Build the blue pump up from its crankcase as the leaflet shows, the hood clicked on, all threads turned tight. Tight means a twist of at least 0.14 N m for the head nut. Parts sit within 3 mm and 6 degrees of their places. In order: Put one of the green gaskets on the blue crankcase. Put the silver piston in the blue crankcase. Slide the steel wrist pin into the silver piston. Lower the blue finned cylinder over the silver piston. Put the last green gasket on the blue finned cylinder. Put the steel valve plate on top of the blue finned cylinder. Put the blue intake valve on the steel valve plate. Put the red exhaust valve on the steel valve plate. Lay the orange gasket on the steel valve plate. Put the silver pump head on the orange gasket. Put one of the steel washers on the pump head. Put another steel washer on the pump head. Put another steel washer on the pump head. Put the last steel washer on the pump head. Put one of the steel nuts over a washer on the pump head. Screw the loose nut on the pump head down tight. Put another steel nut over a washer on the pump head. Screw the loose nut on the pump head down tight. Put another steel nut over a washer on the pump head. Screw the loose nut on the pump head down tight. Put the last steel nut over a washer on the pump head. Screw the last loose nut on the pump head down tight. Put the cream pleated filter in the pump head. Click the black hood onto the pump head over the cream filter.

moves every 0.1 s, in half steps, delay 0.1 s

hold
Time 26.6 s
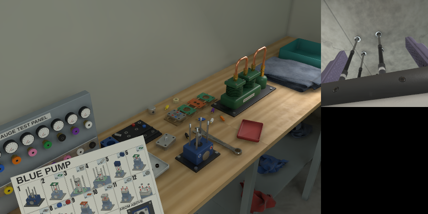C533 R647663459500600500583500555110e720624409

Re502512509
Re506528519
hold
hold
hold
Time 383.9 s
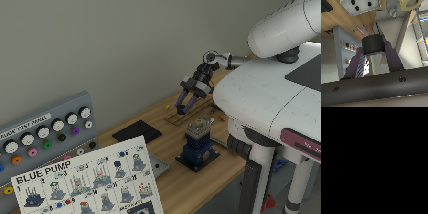C533 R515673514443564449567501426037e627633503

R584514481500498500500e551514433
R562514485
R539512490
R518508496
hold
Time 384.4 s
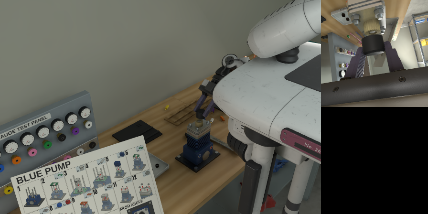C533 R532676510444564448568501427037e639637488

hold
hold
R492502495
R486504490
R485510488502500499500
R490514492
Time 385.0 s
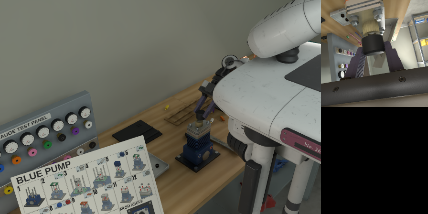C533 R531677509444564448568500427037e639637488

hold
hold
R500500500
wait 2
R500502500
R500506500
R500510500
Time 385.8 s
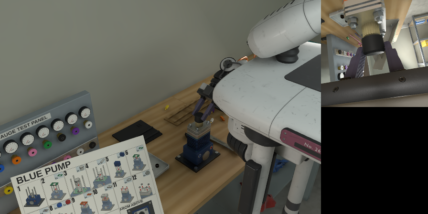C533 R530679508444565448568501427037e639637489

R500510500
R500510500
R500510500
R500512500
R500512500
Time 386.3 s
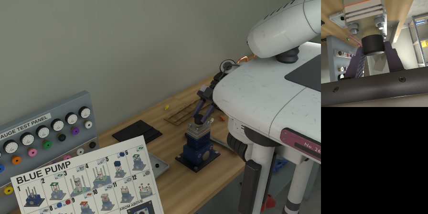C533 R530681508444565448568501427037e639639489

R500510500
R500510500
R500510500
R500510500
R498508501
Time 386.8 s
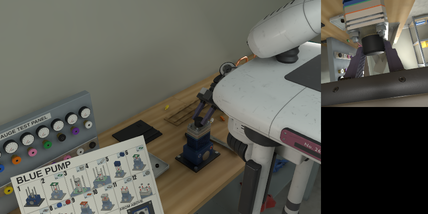C533 R530684508444565448568501427037e639640490

hold
hold
R499508498
R497512499
R496514498e500496500
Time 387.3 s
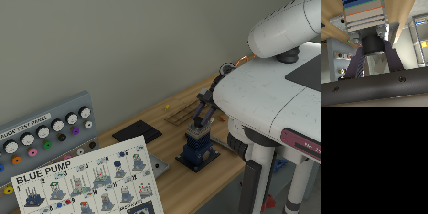C533 R530684508444565448568501427037e639640490

R496516498
R495516496
R495518496
R495520496
hold
hold
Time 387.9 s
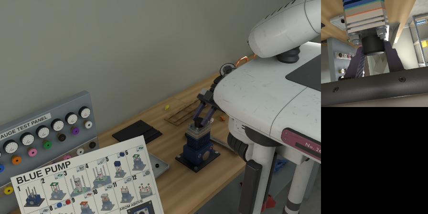C533 R530685508443564448568501427037e639640490

R496516498
R496512498
R496510498
R497506499
R499502498
R500500500
hold
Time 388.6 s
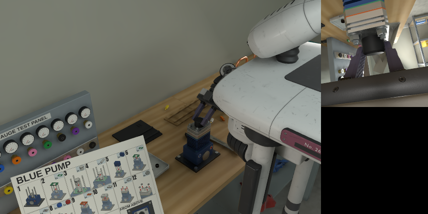C533 R530685508444564448568501427037e639640490

R500498500
hold
hold
R500500500500500500500
hold
hold
hold
R500500500500500500510
R500500500500500500508
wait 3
